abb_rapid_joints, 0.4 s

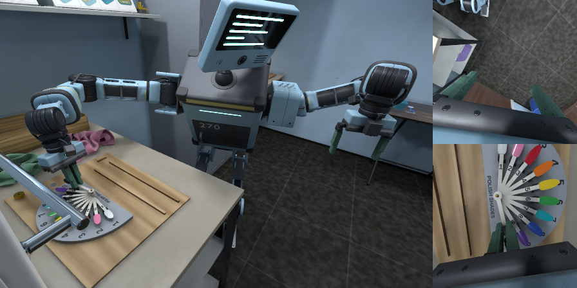R joints 140 65 -104 92 106 -81 128, 550 -393 66, 5 20 -98, 97 -23 0, 7. L joints 35 111 23 112 118 -101 29, 392 436 231, 0 0 -100, 0 100 0, 110. Torso joints 262. Base. Camera 1006 107 548, -86 -12 -50, -17 98 7
T_ROB_R: MoveAbsJ [140.5,65.3,-104.3,91.9,105.5,-81.2,128.1], vmax, fine, tool0;
T_ROB_R: g_MoveTo 6.8;
T_ROB_L: MoveAbsJ [35.1,111.0,22.6,112.1,118.1,-100.8,29.2], vmax, fine, tool0;
T_ROB_L: g_MoveTo 110.0;
Set_torso [261.9];
Set_base [0.0,0.0,0.0];

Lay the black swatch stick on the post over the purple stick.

T_ROB_R: MoveAbsJ [139.6,65.4,-104.4,92.1,105.1,-80.4,128.0], vmax, fine, tool0;
T_ROB_R: g_MoveTo 0.0;
